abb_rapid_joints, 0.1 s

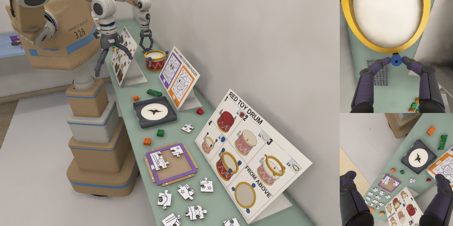R joints 140 38 -123 116 -74 34 100, 343 -289 346, 0 0 -100, 48 88 0, 126, tips 0 -94 132, 0 94 134. L joints 85 74 -101 104 -74 -5 159, 306 471 117, 0 0 -100, -77 -64 0, 23, tips 0 20 146, 0 -20 146. Torso joints 577. Base. Camera 673 -1088 765, -10 77 -63, 99 11 -2
T_ROB_R: MoveAbsJ [139.9,37.7,-123.0,115.7,-74.3,33.9,100.2], vmax, fine, tool0;
T_ROB_R: g_MoveTo 126.1;
T_ROB_R: Set_thumb [0.0,-94.3,132.2];
T_ROB_R: Set_index [0.0,93.8,133.6];
T_ROB_L: MoveAbsJ [85.4,73.6,-101.4,103.9,-74.2,-5.1,159.5], vmax, fine, tool0;
T_ROB_L: g_MoveTo 23.5;
T_ROB_L: Set_thumb [0.0,20.1,145.7];
T_ROB_L: Set_index [0.0,-20.0,146.3];
Set_torso [577.2];
Set_base [0.0,0.0,0.0];

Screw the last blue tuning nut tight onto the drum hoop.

T_ROB_R: Set_index [0.0,94.5,133.2];
T_ROB_L: MoveAbsJ [85.6,73.5,-101.5,103.9,-74.4,-5.3,152.4], vmax, fine, tool0;
T_ROB_L: g_MoveTo 20.7;
T_ROB_L: Set_thumb [0.0,19.6,145.5];
T_ROB_L: Set_index [0.0,-16.8,146.2];
Set_base [0.0,-0.1,0.0];
